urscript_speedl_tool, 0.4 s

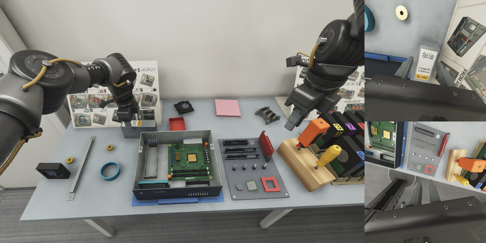R 291 344 315, 0 100 0, 85 1 52, 17. L -220 580 527, 0 100 0, 0 0 100, 60. Base. Head -3 47. Camera 651, 0 73 68, 100 0 0

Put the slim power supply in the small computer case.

speedl(in_tool([0.000, 0.000, 0.000, 0.00, 0.00, 0.00]), a=5) # right
rq_move(215) # right
speedl(in_tool([-0.002, 0.001, 0.018, 0.00, 0.00, 0.00]), a=5) # left
rq_move(115) # left
set_base([0.000, 0.000, 0.000])
set_head([0.00, 0.00])
